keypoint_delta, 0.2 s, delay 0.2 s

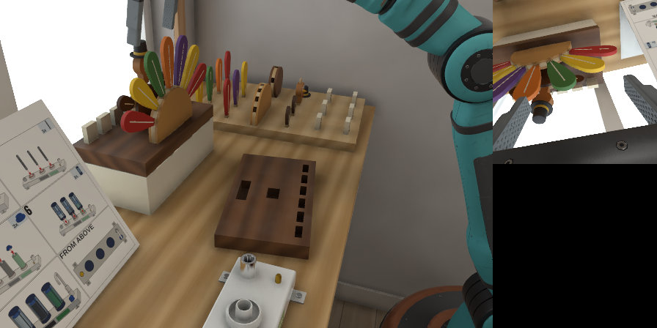R -157 203 786, -18 98 6, -32 0 -95, 110. Base. Camera 554, 1 51 86, 100 -3 0

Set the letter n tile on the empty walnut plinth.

R428523593487498503487497503 B500500500
